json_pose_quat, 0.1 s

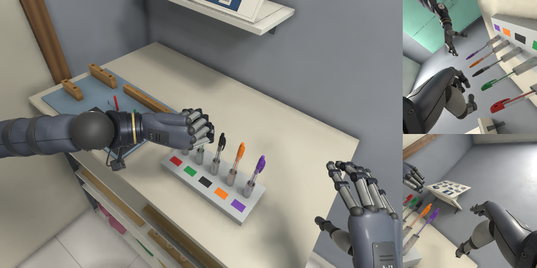R 542 -253 181, 67 61 -42, 31 28 91, 96, tips 15 -12 123, 21 106 124, 4 106 125, -13 107 122, -28 104 102. L 537 27 197, 100 -4 -8, 3 100 -3, 8, tips 17 -31 107, 18 -63 108, 6 -44 74, -10 -40 66, -21 -39 59. Base. Camera 214 -182 553, 58 38 -72, 61 -79 8
{"right": {"position": [0.542, -0.253, 0.181], "rotation": [0.218, 0.343, 0.771, 0.491], "gripper": 0.096, "thumb": [0.015, -0.012, 0.123], "index": [0.021, 0.106, 0.124], "middle": [0.004, 0.106, 0.125], "ring": [-0.013, 0.107, 0.122], "little": [-0.028, 0.104, 0.102]}, "left": {"position": [0.537, 0.027, 0.197], "rotation": [0.677, 0.003, 0.735, -0.021], "gripper": 0.008, "thumb": [0.017, -0.031, 0.107], "index": [0.018, -0.063, 0.108], "middle": [0.006, -0.044, 0.074], "ring": [-0.010, -0.040, 0.066], "little": [-0.021, -0.039, 0.059]}, "base": [0.000, 0.000, 0.000]}

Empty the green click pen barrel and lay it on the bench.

{"left": {"position": [0.526, 0.026, 0.193], "rotation": [0.673, -0.018, 0.740, 0.014], "thumb": [0.017, -0.030, 0.107], "middle": [0.006, -0.044, 0.075], "ring": [-0.010, -0.041, 0.066]}}
